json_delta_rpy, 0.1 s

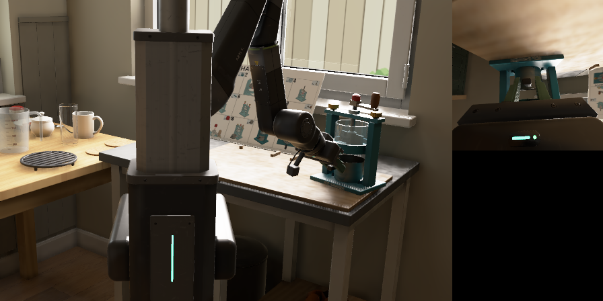R 248 -433 76, 49 -63 -60, 79 61 0, 30. Base. Camera -1136 -4 505, 96 -9 -27, -9 -100 3

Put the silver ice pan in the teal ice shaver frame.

{"arm": {"position": {"x": -3.6, "y": 4.3, "z": 6.2}}}
